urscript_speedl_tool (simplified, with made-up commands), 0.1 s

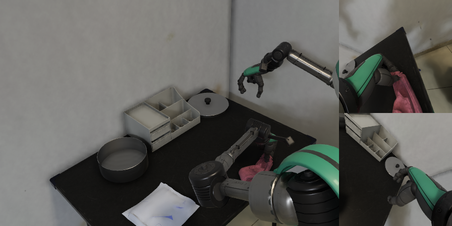R 271 770 1207, 0 100 -2, -77 2 64, 52, tips 15 13 124, 24 80 125, 6 80 125, -10 40 66, -21 39 59. L 304 924 985, -2 100 -4, -56 -4 -83, 0, tips 13 -39 125, 20 -53 126, 6 -53 127, -10 -40 64, -21 -39 58. Base. Camera 1679, -4 57 82, 100 7 0

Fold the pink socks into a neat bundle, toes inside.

right: speedl(in_tool([0.000, 0.000, 0.000, 0.00, 0.00, 0.00]), a=5)
right: rq_move(116)
right: set_thumb([0.000, 0.000, 0.000])
right: set_index([0.000, 0.000, 0.000])
right: set_middle([0.000, 0.000, 0.000])
right: set_ring([0.000, 0.000, 0.000])
right: set_little([0.000, 0.000, 0.000])
left: speedl(in_tool([-0.003, 0.022, -0.097, 0.33, 0.05, 0.12]), a=5)
left: rq_move(255)
left: set_thumb([0.000, 0.000, 0.000])
left: set_index([0.000, 0.000, 0.000])
left: set_middle([0.000, 0.000, 0.000])
left: set_ring([0.000, 0.001, -0.017])
left: set_little([0.005, -0.005, -0.012])
set_base([0.000, 0.000, 0.00])
